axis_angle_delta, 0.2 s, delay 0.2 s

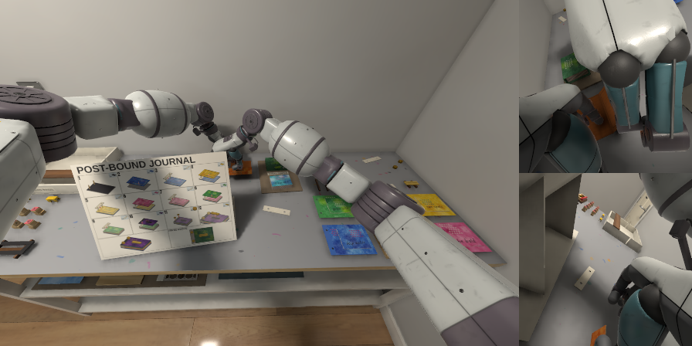R 756 198 88, 4 10 -99, 0 100 10, 33, tips 21 22 137, 24 95 139, 9 54 93. L 823 229 34, -21 18 -96, -19 96 22, 81, tips 21 14 152, 22 -120 155, 8 -54 93. Base. Head 5 43. Camera 220 8 570, 73 6 -68, 9 -100 0

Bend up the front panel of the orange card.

right position: -4.0 -0.8 -0.4; rotation: -0.14 -0.83 0.54 0.3; gripper: 3.2; thumb: 0.1 0.0 0.0; index: 0.0 0.0 0.0; middle: 0.0 0.0 0.0
left position: -0.1 0.1 -0.7; rotation: 0.92 0.38 -0.07 1.5; gripper: 8.0; thumb: 0.0 0.0 0.0; index: 0.0 0.1 0.1; middle: 0.0 0.0 0.0
base: 0.0 0.0 0.0
head: 0.0 -0.2
